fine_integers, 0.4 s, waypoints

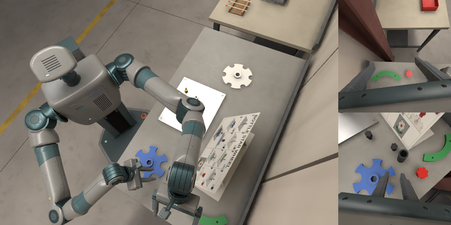R 545 40 120, 15 41 -90, 94 -35 0, 36. L 776 42 361, 28 -40 -87, -82 -57 0, 128. Base. Camera 786 136 1204, -39 14 -91, 57 82 -12
54523,4030,11999,-23272,-16228,-5390,3603,77588,4215,36111,25117,-13092,6558,12800,0,0,0

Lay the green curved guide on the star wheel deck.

54503,4054,12010,-23274,-16231,-5384,3603,78072,4800,34059,25724,-12382,6308,8800,-6,11,2
